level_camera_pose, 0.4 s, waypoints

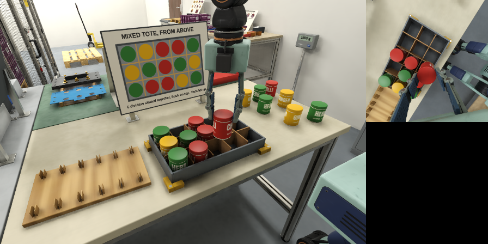R 100 272 476, 2 100 0, 94 -1 -33, 53. Base. Camera 436, -2 53 85, 100 4 0
R525568369502600500594499467053 B500500500

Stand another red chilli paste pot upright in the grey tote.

R522568368501600500594499467043
